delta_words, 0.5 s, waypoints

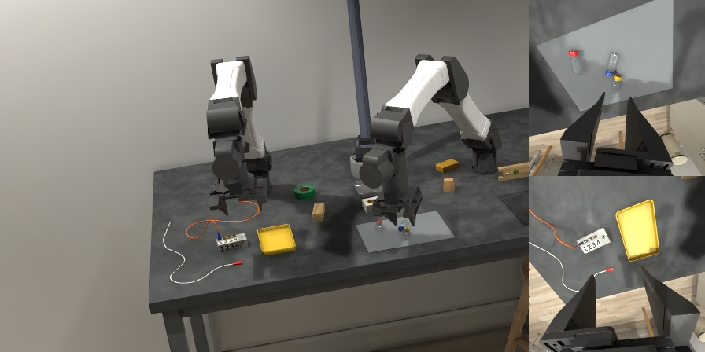R -161 806 1673, 2 100 4, 100 -2 0, 75. L 200 877 1651, 1 100 -2, 93 -2 -38, 38. Camera 923, -6 40 91, 99 14 0

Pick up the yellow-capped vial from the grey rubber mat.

L left 4 down 32 away 4 cw 4
